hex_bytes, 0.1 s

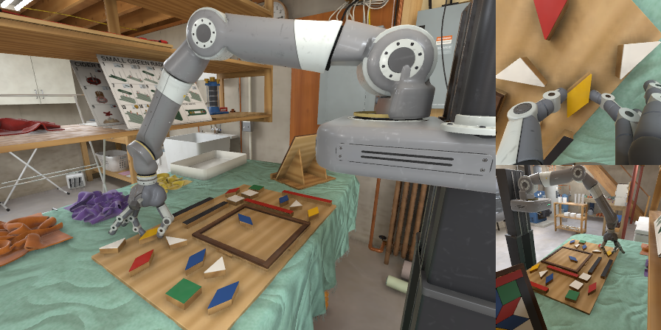R -333 430 753, -5 100 1, -99 -5 9, 39, tips 0 -32 176, 30 116 164, 0 30 178, -30 114 166. Base. Camera 1259, 0 26 97, 100 2 0

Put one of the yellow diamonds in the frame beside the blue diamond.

7FF808773800800800D7F800800800800800800800800800800800800800800800
